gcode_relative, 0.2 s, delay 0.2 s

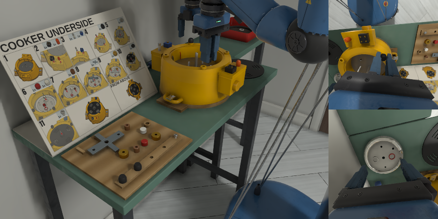R 549 -335 74, 0 0 -100, -98 21 0, 94. L 349 34 163, 0 1 -100, 45 89 1, 17. Base. Camera 88 840 520, 38 -75 -54, -89 -45 0

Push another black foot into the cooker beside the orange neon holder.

T2 G91 G1 X-3.7 Y-46.4 Z3.1 A-0.3 B0.0 C-6.5 S0.0
